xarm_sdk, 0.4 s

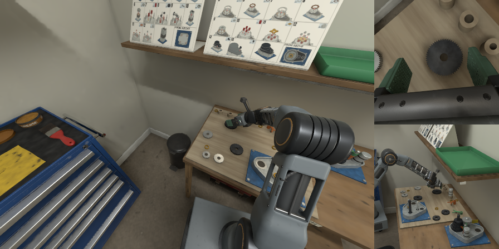R 625 61 881, 46 53 -71, 75 -66 0, 93. Base. Camera 18 189 1408, 67 19 -72, 28 -96 0
arm.set_servo_cartesian([624.6, 61.4, 881.1, -179.8, -44.4, 48.9])
arm.set_gripper_position(844)
base.move(0.0, 0.0, 0.0)

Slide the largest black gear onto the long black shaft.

arm.set_servo_cartesian([646.1, 77.0, 875.2, -180.0, -45.4, 48.8])
